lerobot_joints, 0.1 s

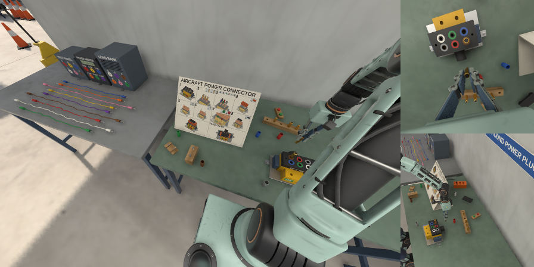R joints 9 25 -15 104 8 52 -28, 475 -168 150, 1 0 -100, 0 100 0, 13. Torso joints 370. Base. Camera -11 160 657, 55 20 -81, 33 -94 0
{"j1.pos": 9.1, "j2.pos": 24.7, "j3.pos": -14.7, "j4.pos": 104.1, "j5.pos": 8.2, "j6.pos": 51.8, "j7.pos": -27.8, "grip.pos": 10, "t1.pos": 370.1, "forward.pos": 0.0, "left.pos": 0.0, "turn_left.pos": 0.0}

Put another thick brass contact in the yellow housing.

{"j1.pos": 10.8, "j2.pos": 18.2, "j3.pos": -16.1, "j4.pos": 111.6, "j5.pos": 6.5, "j6.pos": 51.4, "j7.pos": -30.4, "grip.pos": 0, "t1.pos": 370.1, "forward.pos": 0.0, "left.pos": 0.0, "turn_left.pos": 0.0}
